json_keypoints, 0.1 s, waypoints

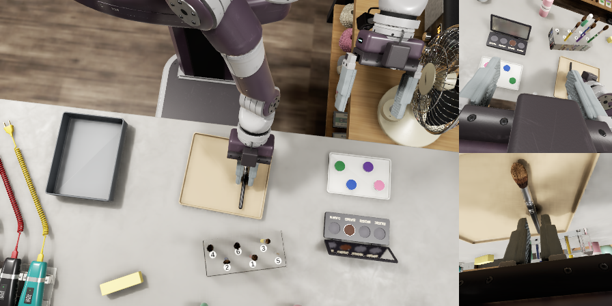R 382 178 31, 59 -3 -81, 3 100 -1, 18. L 268 376 275, 79 -4 -61, 3 -99 11, 94. Camera 521 159 913, -21 -3 -98, -12 99 0
{"right": {"points": [310.7, 181.4, 127.7, 380.9, 158.9, 31.2, 382.2, 196.6, 30.6]}, "left": {"points": [173.2, 381.2, 348.1, 269.8, 319.3, 281.2, 266.7, 432.7, 269.1]}}

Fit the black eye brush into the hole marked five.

{"right": {"points": [311.1, 180.6, 119.6, 381.8, 158.7, 23.4, 382.8, 196.3, 22.9]}, "left": {"points": [172.7, 381.1, 348.2, 269.3, 319.2, 281.3, 266.3, 432.5, 269.2]}}
